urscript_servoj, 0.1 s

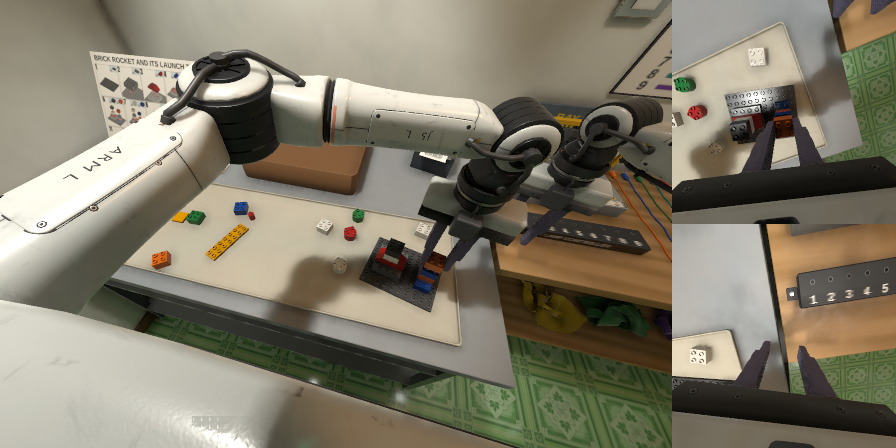R joints 80 43 -80 77 -98 91 -129, 549 -287 67, 0 0 -100, -29 -96 0, 48. L joints 94 -8 -95 74 -85 86 -112, 415 -113 99, -1 0 -100, -23 -97 0, 30. Torso joints 316. Base. Head 14 52. Camera 143 19 499, 60 15 -78, 25 -97 0
servoj([1.3931, 0.7442, -1.3955, 1.3436, -1.7082, 1.5940, -2.2591]) # right
rq_move(158) # right
servoj([1.6334, -0.1317, -1.6559, 1.2983, -1.4763, 1.4994, -1.9472]) # left
rq_move(194) # left
set_torso([0.316])
set_base([0.000, 0.000, 0.0000])
set_head([0.2504, 0.9002])

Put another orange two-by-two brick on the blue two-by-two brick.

servoj([1.3931, 0.7447, -1.3954, 1.3445, -1.7082, 1.5941, -2.2588]) # right
servoj([1.6222, -0.1322, -1.6648, 1.2987, -1.4850, 1.4888, -1.9459]) # left
rq_move(255) # left
set_base([0.000, 0.000, -0.0001])
